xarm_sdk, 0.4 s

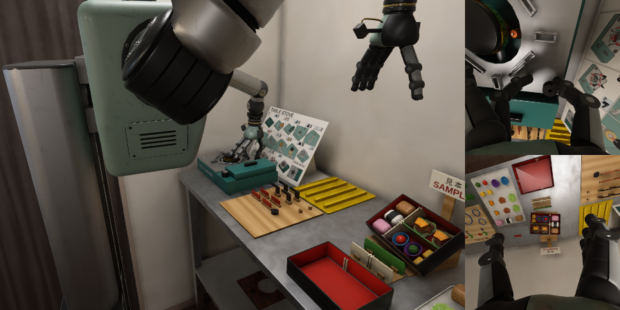R 550 -101 1334, 0 0 -100, 0 100 0, 126, tips 0 -75 145, 23 74 147, 0 74 147, -23 74 147. L 529 596 940, -7 -1 -100, 99 14 -7, 32, tips 0 26 145, 23 -102 129, 0 -23 147, -23 -102 130. Base. Camera 8 -621 1432, 31 89 -34, 94 -34 -3
right.set_servo_cartesian([550.1, -101.4, 1333.6, -179.8, -0.1, -180.0])
right.set_gripper_position(850)
right.move_thumb(0.0, -75.3, 145.1)
right.move_index(23.0, 73.7, 146.7)
right.move_middle(0.0, 73.7, 146.7)
right.move_ring(-23.0, 73.7, 146.7)
left.set_servo_cartesian([529.3, 596.1, 940.0, -175.9, 0.1, 98.0])
left.set_gripper_position(213)
left.move_thumb(0.0, 26.0, 144.7)
left.move_index(23.0, -102.1, 129.1)
left.move_middle(0.0, -23.2, 146.5)
left.move_ring(-23.0, -102.3, 129.5)
base.move(0.0, 0.0, 0.0)

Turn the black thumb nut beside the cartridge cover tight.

right.set_servo_cartesian([550.9, -102.9, 1333.2, -179.8, -0.1, -180.0])
right.move_index(23.0, 73.6, 146.8)
right.move_middle(0.0, 73.6, 146.8)
right.move_ring(-23.0, 73.6, 146.8)
left.set_servo_cartesian([534.3, 563.2, 940.7, -175.7, 0.2, 98.0])
left.set_gripper_position(215)
left.move_thumb(0.0, 25.0, 145.2)
left.move_index(23.0, -101.7, 129.3)
left.move_middle(0.0, -24.2, 146.5)
left.move_ring(-23.0, -102.6, 129.3)
